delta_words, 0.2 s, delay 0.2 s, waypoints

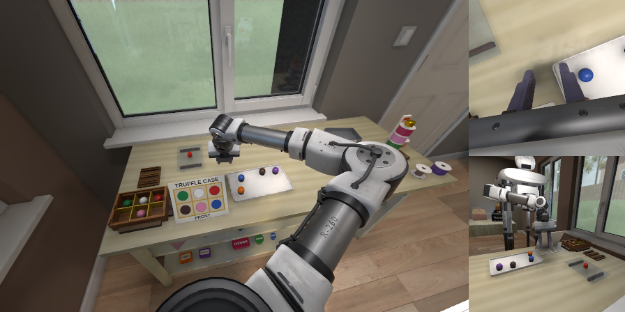R -40 510 526, -3 94 35, 100 0 7, 36. Base. Camera 1370, 0 68 74, 100 0 0

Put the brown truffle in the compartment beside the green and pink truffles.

R right 114 down 27 away 26 tipaway 1 cw 2 B500500500
